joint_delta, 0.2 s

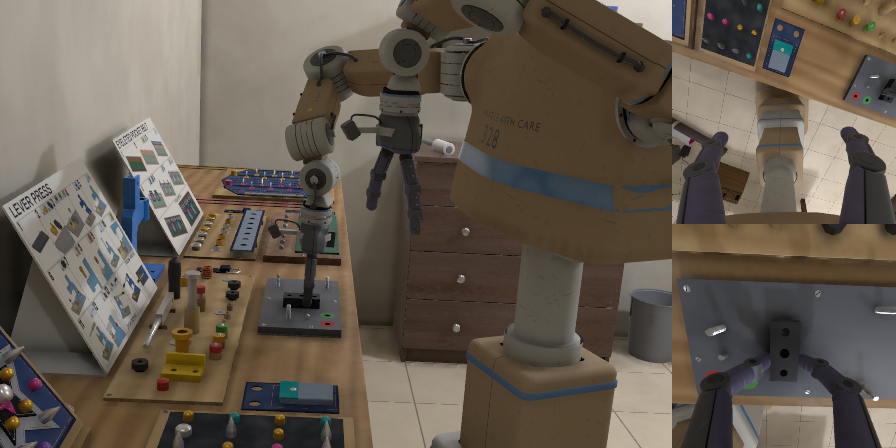R joints 86 58 -122 118 -58 -21 -104, 281 -369 31, 5 -2 -100, -36 -93 1, 25, tips 0 -21 145, 0 21 146. L joints 119 -14 -94 92 -77 28 -72, 283 -29 277, 0 0 -100, 0 -100 0, 126, tips 0 75 146, 0 -74 147. Torso joints 602. Base. Camera 836 1073 562, -38 -89 -24, -93 37 5

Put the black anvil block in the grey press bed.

R499501500499502499498486t500501500i500499500 L500499500499500501499500
